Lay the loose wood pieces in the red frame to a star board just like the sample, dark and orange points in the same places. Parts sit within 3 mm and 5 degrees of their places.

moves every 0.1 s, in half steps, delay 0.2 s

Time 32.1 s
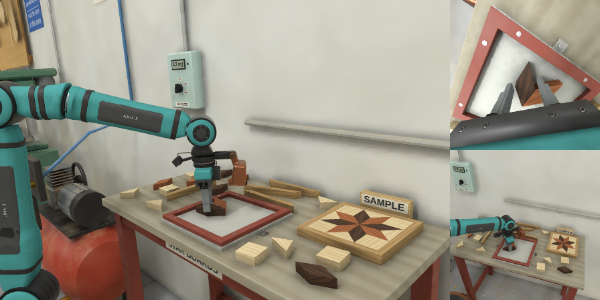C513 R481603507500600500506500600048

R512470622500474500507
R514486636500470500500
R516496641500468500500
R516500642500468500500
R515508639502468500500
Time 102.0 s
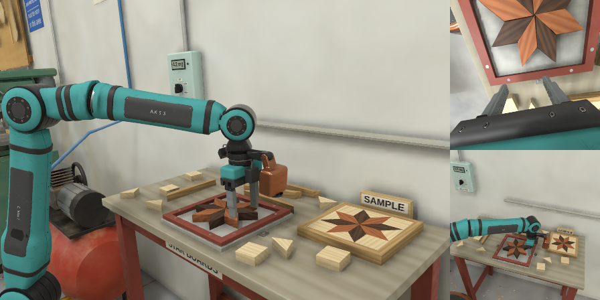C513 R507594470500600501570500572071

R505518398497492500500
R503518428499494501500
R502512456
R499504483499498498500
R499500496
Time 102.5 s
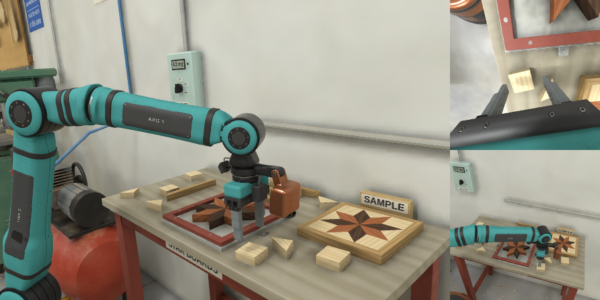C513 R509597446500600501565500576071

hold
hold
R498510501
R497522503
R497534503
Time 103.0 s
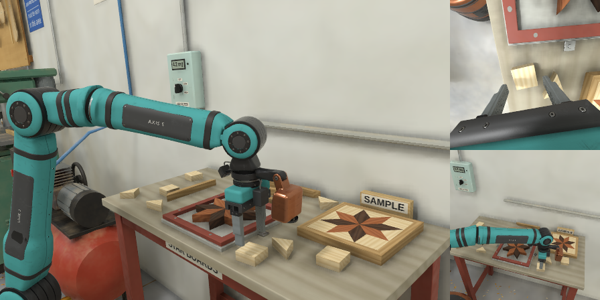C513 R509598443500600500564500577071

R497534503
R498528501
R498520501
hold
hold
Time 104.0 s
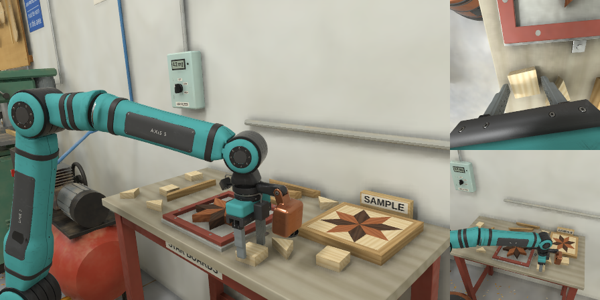C513 R509606443500600500564500577055

R498498501500500500490
R498498501500500500490
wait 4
R498492501
R497482503
R497460503
R495440507
R492430522500502500500
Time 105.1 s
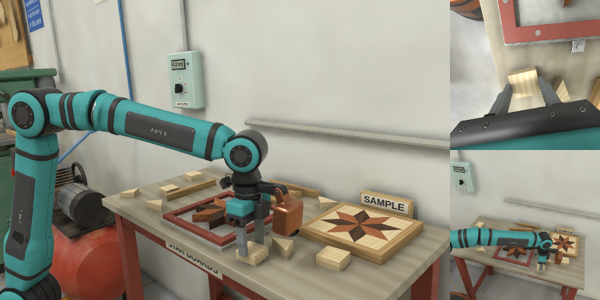C513 R509605443500600500564500577053

R486436546500504500500
R475454576500508500500
R461472599500512500500
R448488611500514500500
R442496612500514500500
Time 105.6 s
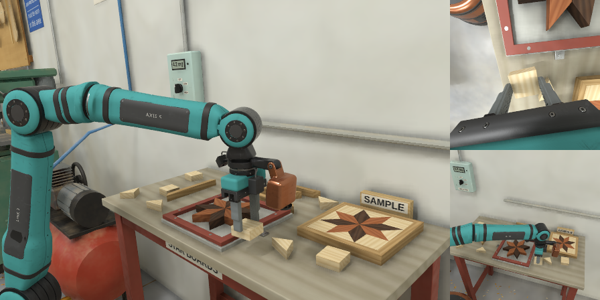C513 R506593452500600500566500575053

R439504599500514500500
R443510585500512500500
R456510557501510501500
R471508534
R487502515
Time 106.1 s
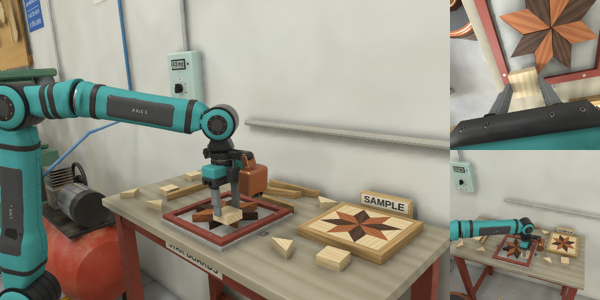C513 R495594473500600499574500568053

hold
hold
hold
R496508502
R496520502
R496530502
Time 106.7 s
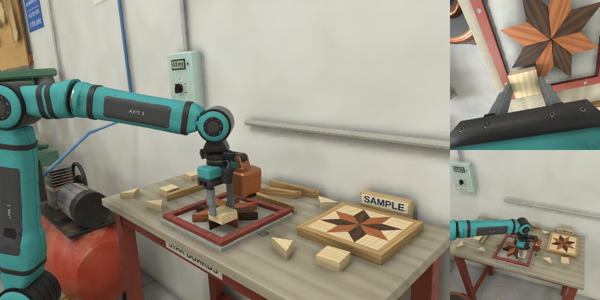C513 R492595476499600500575500567053

R499530501
R499524504
R498516506500500497500
R498506509
R498502506
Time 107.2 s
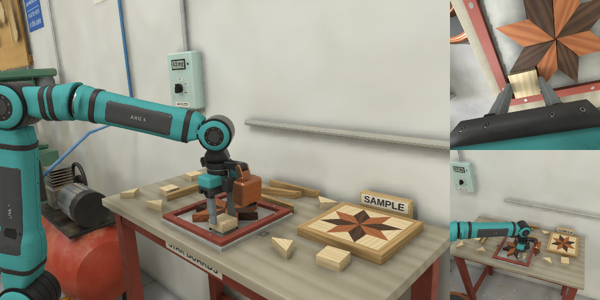C513 R492601477499600500575500567053

hold
R497500503
hold
hold
R499496501
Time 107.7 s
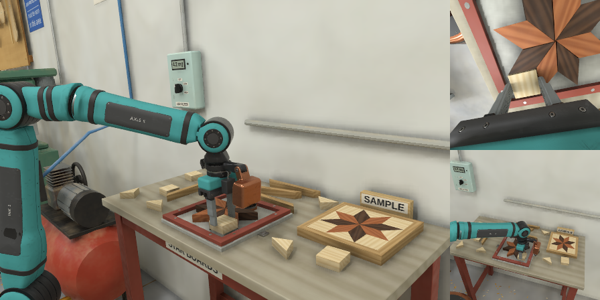C513 R492602478500600500575500567053

hold
hold
R497498500500500500511
hold
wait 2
R500494500
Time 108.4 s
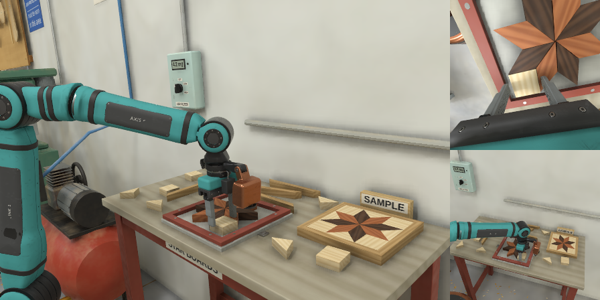C513 R492602478500600500575500567064

R504488498
R519474488
R541460469500498500500
R565456451500498500507
R584464436500496500500
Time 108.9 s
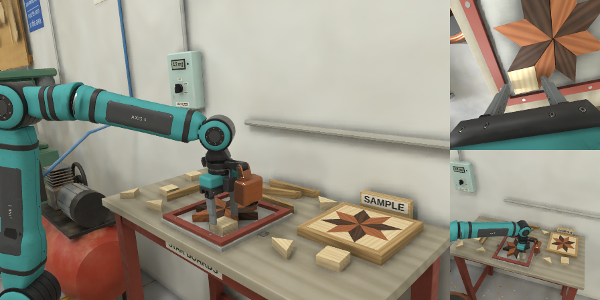C513 R494600476500600500575500567064

R597478428500494500500
R601490424
R602496425500494500500
R601498425499494499500
R600496424499494499500
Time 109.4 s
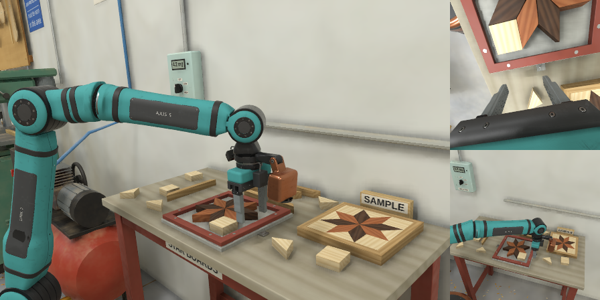C513 R514594462500600501572500569071

R600498424499494499500
R600498422
R602502424499494499500
R597508428
R588516435500494500500
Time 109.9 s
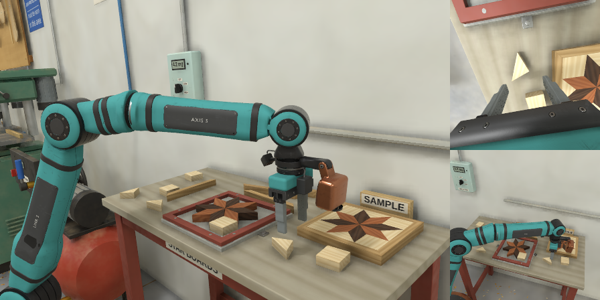C513 R536594445500600500569500572071

R569520448
R545516466
R522508483
hold
R500496500499500499500
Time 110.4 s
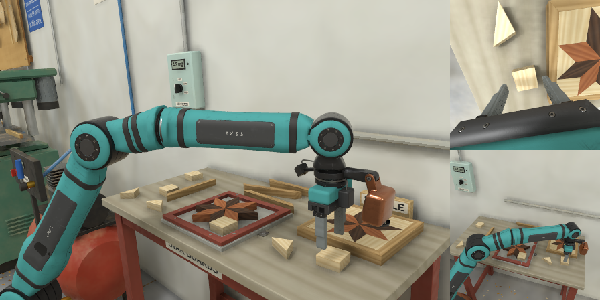C513 R552598433499600501567500574071

hold
hold
hold
R499510501
R497522503
R497534503
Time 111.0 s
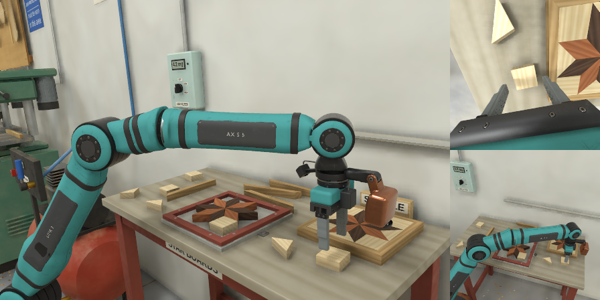C513 R553598433500600500567500574071

R496534501
R497528500
R497518500
R499508501
hold
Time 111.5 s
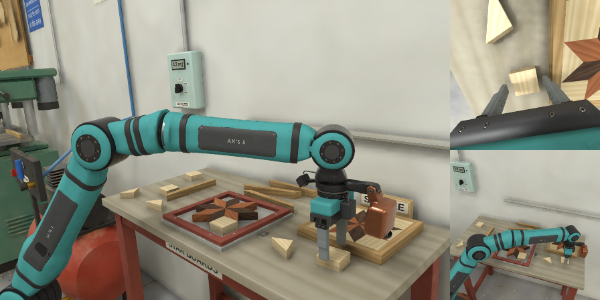C513 R553605433500600500567500574071

hold
R499496501500500500460
R499496501500500500460
R499498501500500500460
R497498500500500500490
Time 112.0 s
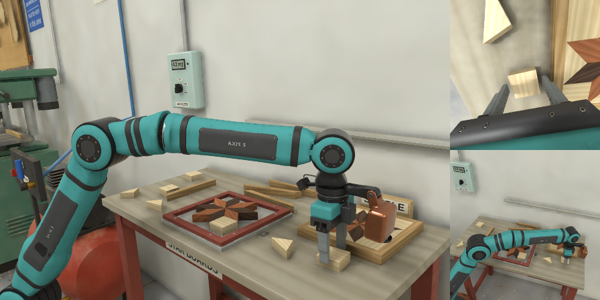C513 R553606433500600500567500574057

R496498501500500500490
R496498501500500500490
hold
R499498501
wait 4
R499490501
R499480501
R497458503
R493436507
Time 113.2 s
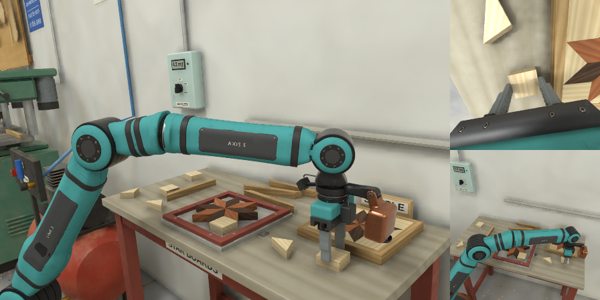C513 R553606433500600500567500574053

R485424525
R474426545499502499500
R458446576500504500500
R447468600500506500500
R441484615
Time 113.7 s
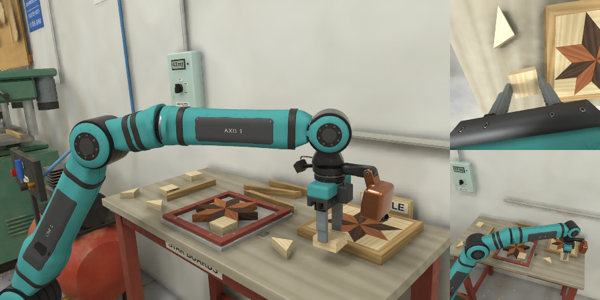C513 R551595436500600500567500574053

R439492619500504500500
R437494619500504500500
R434496619500506500500
R435496620500506500500
R435496619501506499500
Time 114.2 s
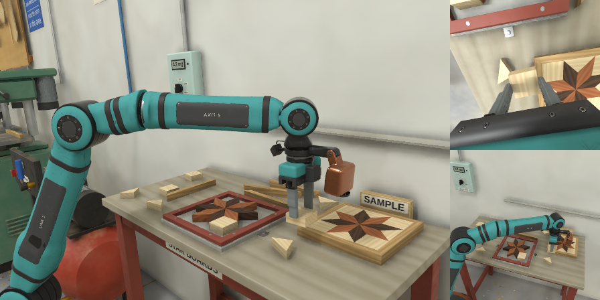C513 R539591459500600500570500571053

R436498619503506500500
R437502617503506500500
R442510611501506501500
R448518597
R462518571
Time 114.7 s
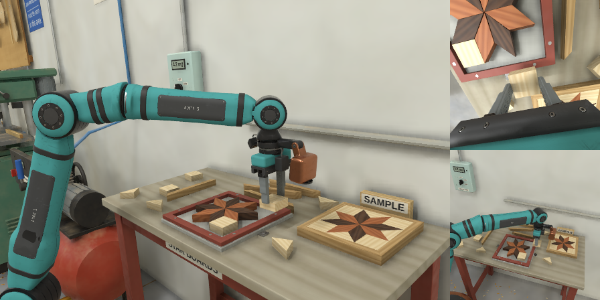C513 R526591485500600500573500568053

R476514545500502500500
hold
R493500507
hold
hold
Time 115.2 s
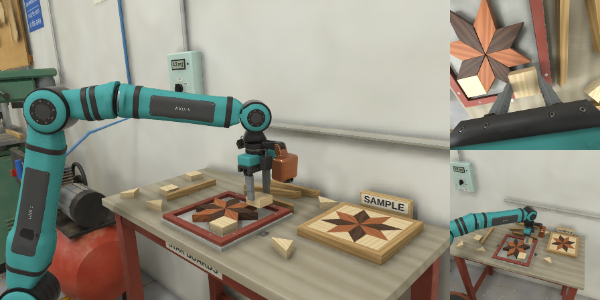C513 R519595499500600500575500566053

R497508500
R499520501
R499530501
R499530501
R494522500
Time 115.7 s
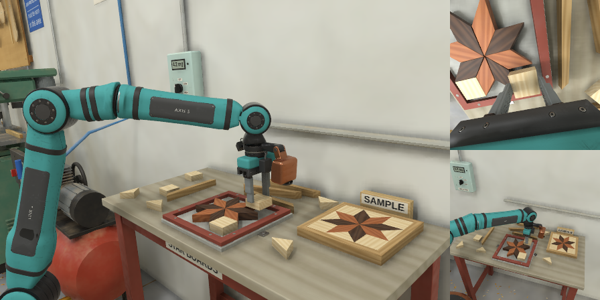C513 R518597499500600500575500566053

R492516501
R490506502
R492502503
hold
hold
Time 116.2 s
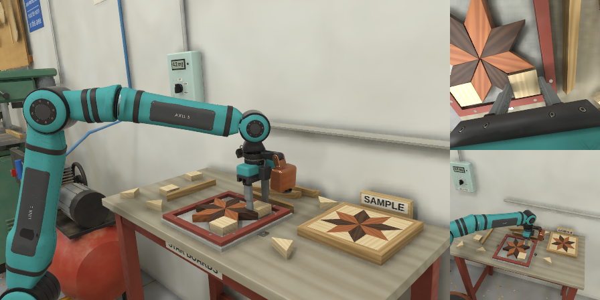C513 R518602500500600500575500566053

R497498500
hold
hold
R497496500500500500511
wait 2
R499498501
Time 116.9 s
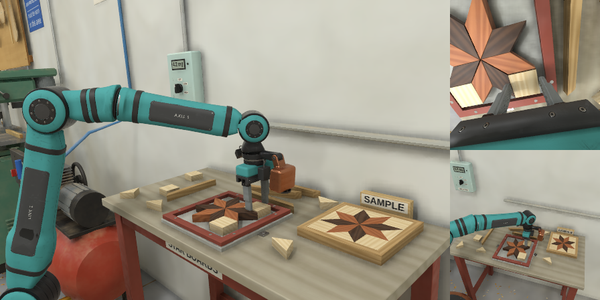C513 R517602500500600500575500566065

R501494501
R506488502
R523476507
R548462513500502500500
R579458519500504500490
R602464523500506500500
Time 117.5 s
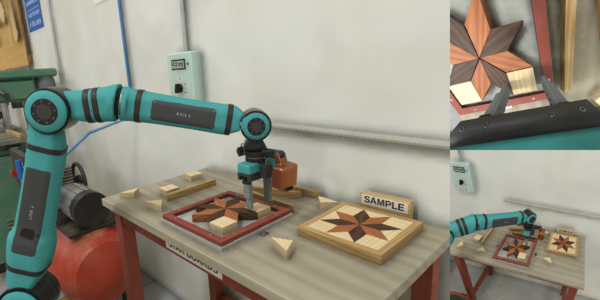C513 R519600500500600500575500566064

R617478527500506500500
R623490528500506500500
R625496529501506498500
R624502529501506498500
R617508527501506498500
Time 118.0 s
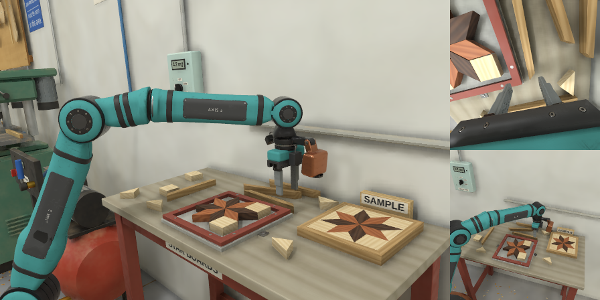C513 R543594505499600500577501563054

R608516524
R584520519498504499500
R556516513
R527508508
hold
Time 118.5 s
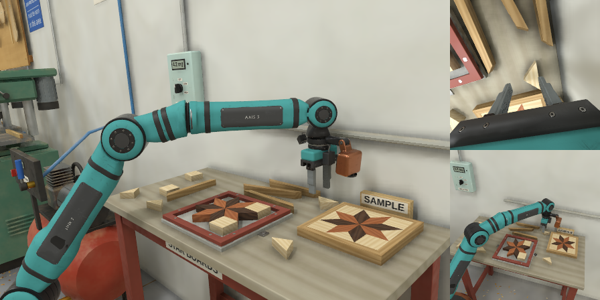C513 R566597510500600500580500560054

hold
hold
hold
R499510502
R499522502
R499534502
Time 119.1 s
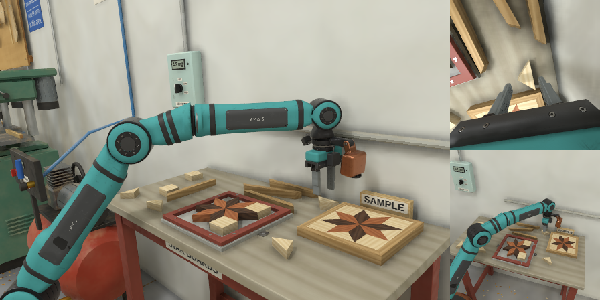C513 R569598511500600500580500560054

R497536500
R497528500
R496518502
R498508503
hold
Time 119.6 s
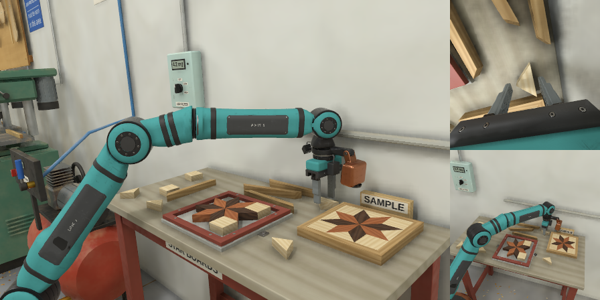C513 R569606511500600500580500560054

R499498502
R497496500500500500460
R497496500500500500460
R497496500500500500460
R499498502500500500490
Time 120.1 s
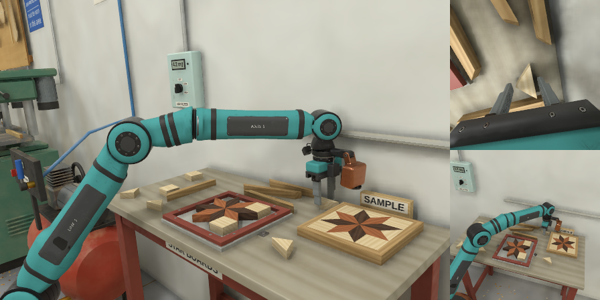C513 R569606511500600500580500560040

R499498502500500500490
R497496500500500500490
R497496500
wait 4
R499492502
R499486502
R497468500
R493450500
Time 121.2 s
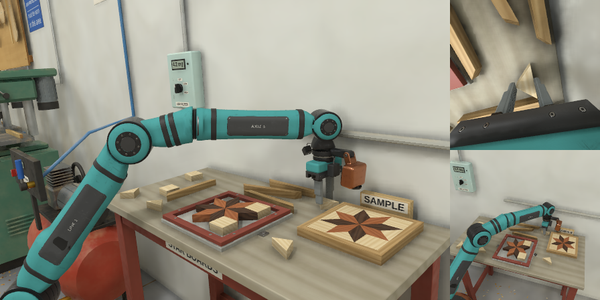C513 R569606511500600500580500560037

R478434496
R458430493
R422442484500498500500
R388456479500496500500
R367476477
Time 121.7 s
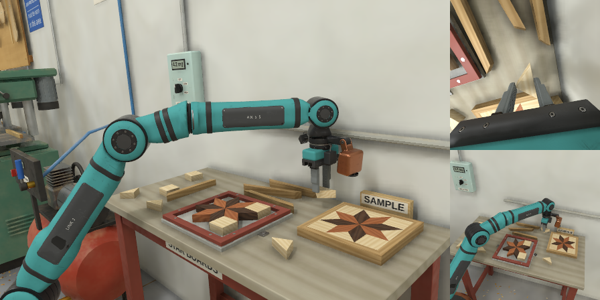C513 R565595510500600500580500560037

R358486482500496500500
R363496490500496500500
R370498498500494500500
R381496508
R391496515500496500500
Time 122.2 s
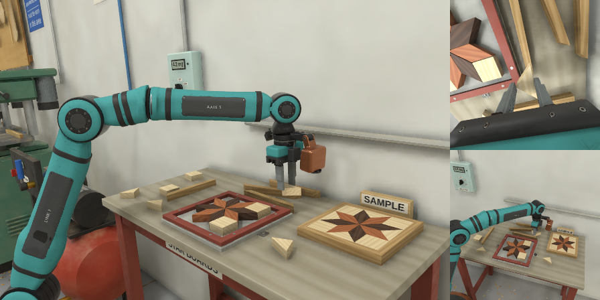C513 R537591506500600500578500563037

R400500524500496500500
R411504530500494500500
R425510534
R443514533
R462514525499498502500
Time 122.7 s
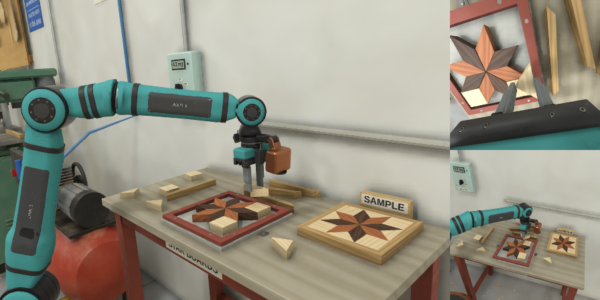C513 R515592510501600500576499565037

R478510516
hold
hold
hold
R499508501
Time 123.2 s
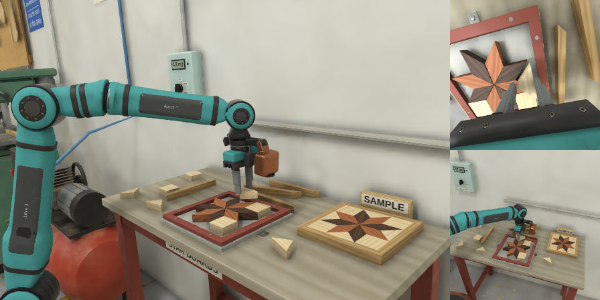C513 R508595514500600500575500566037

R499520501
R499530501
R499530501
R496522499
R494514498501500499500
R493508496
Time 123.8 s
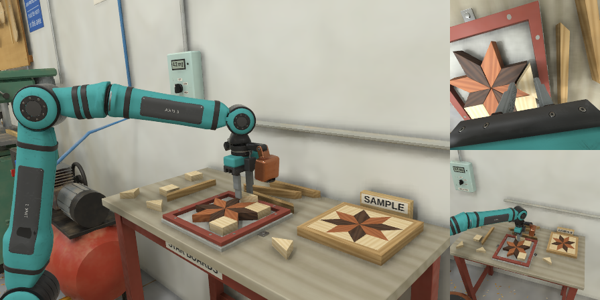C513 R509599514500600500575500566037

R493504496
hold
hold
hold
R497496500500500500511
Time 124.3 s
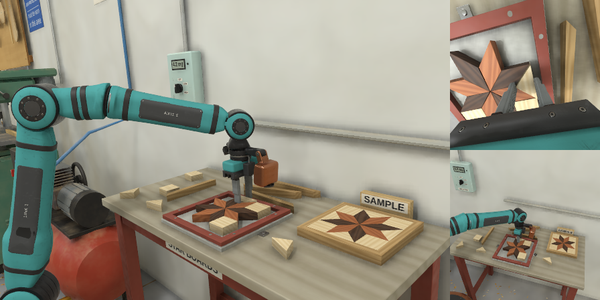C513 R508602514500600500575500566037

hold
hold
hold
hold
R493490505
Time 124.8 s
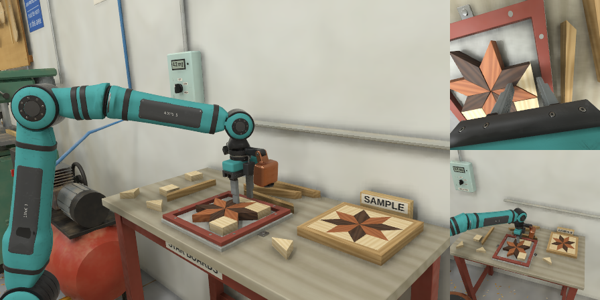C513 R508602514500600500575500566048

R485480511
R461464532
R435454552500502500523
R410460572
R396472582
R391488588
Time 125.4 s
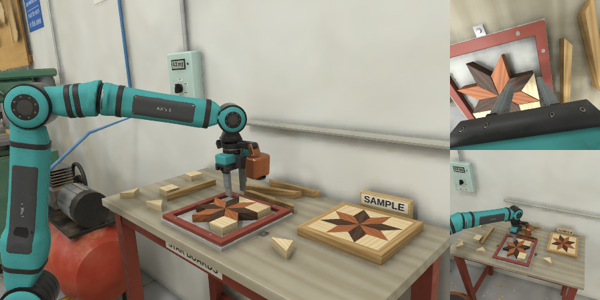C513 R501596519500600500575500566060

R390494590500502500500
R390498590
R389498589502502501500
R388498588502502501500
R389498587
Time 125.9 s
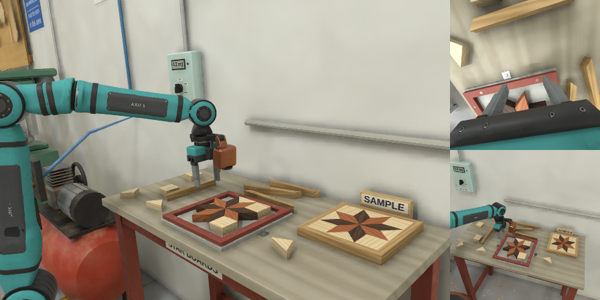C513 R477594538501600499576500565071

R390500587502502501500
R391502589502502501500
R396512585
R406518576
R430520554
